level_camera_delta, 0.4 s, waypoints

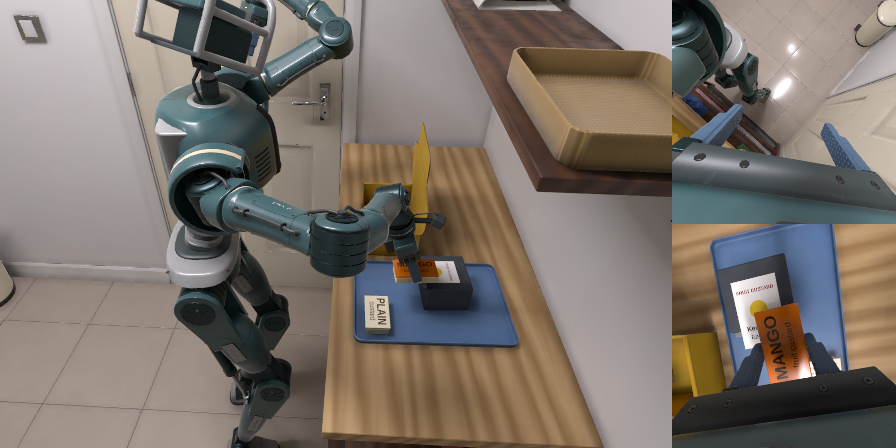R 195 763 802, 34 94 2, 4 0 -100, 56. L -266 464 1419, -33 90 -27, -46 10 88, 110. Base. Camera 1750, 1 62 78, 100 -2 0

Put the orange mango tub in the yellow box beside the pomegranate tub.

R466495636501503501497 L516425399480468534500 B500500500
